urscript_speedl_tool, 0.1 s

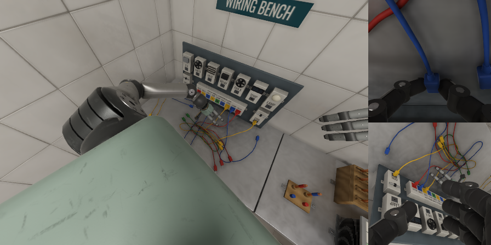R 392 273 162, -25 89 37, -96 -18 -20, 27, tips 0 -23 145, 23 21 146, 0 21 146, -23 21 146. L 185 703 528, 44 86 27, -57 3 82, 10, tips 0 18 144, 23 -100 131, 0 -10 146, -23 -99 132. Base. Camera 1571, 0 84 54, 100 0 0

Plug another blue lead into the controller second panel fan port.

speedl(in_tool([0.000, 0.000, 0.000, 0.00, 0.00, 0.00]), a=5) # right
rq_move(201) # right
set_thumb([0.000, 0.000, 0.000]) # right
set_index([0.000, 0.000, 0.000]) # right
set_middle([0.000, 0.000, 0.000]) # right
set_ring([0.000, 0.000, 0.000]) # right
speedl(in_tool([0.068, -0.034, -0.060, 0.00, 0.00, 0.00]), a=5) # left
rq_move(254) # left
set_thumb([0.000, 0.000, 0.000]) # left
set_index([0.000, 0.027, 0.022]) # left
set_middle([0.000, 0.000, 0.000]) # left
set_ring([0.000, 0.033, 0.027]) # left
set_base([0.000, 0.000, 0.00])
